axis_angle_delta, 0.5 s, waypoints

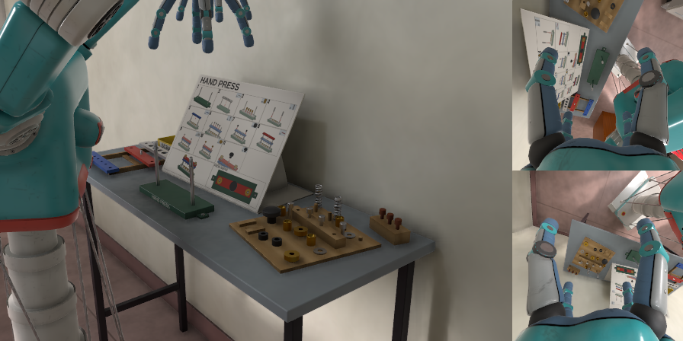R 357 -297 436, -1 0 -100, 0 100 0, 126, tips 0 -73 123, 72 0 123, 0 72 123, -72 0 123. L 422 40 459, -1 0 -100, 0 -100 0, 126, tips 0 73 123, 73 0 123, 0 -73 123, -73 0 123. Base. Camera 267 -1123 506, 19 93 -32, 98 -21 -1

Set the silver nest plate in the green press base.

right position: -0.5 0.1 0.2; rotation: -0.15 -0.99 0.05 0.3
left position: -0.6 0.1 0.3; rotation: -0.20 -0.98 -0.02 0.3
base: 0.3 -0.6 8.5
